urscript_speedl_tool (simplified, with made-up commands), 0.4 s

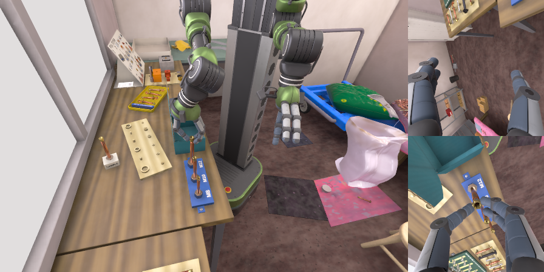R -40 435 493, 9 100 2, 98 -9 -16, 11, tips 0 -11 145, 12 15 147, -12 20 147. L 218 344 389, -13 71 -70, 13 71 69, 126, tips 0 75 145, 12 -74 147, -12 -74 147. Base. Camera 601, 1 65 76, 100 -1 0

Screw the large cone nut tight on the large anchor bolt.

right: speedl(in_tool([0.011, -0.010, 0.001, -0.08, -0.16, 2.20]), a=5)
right: rq_move(255)
right: set_thumb([0.000, 0.000, 0.000])
right: set_index([0.000, 0.000, 0.000])
right: set_middle([0.000, 0.000, 0.000])
left: speedl(in_tool([0.000, 0.000, 0.000, 0.00, 0.00, 0.00]), a=5)
left: rq_move(0)
left: set_thumb([0.000, 0.000, 0.000])
left: set_index([0.000, 0.000, 0.000])
left: set_middle([0.000, 0.000, 0.000])
set_base([0.000, 0.000, 0.000])
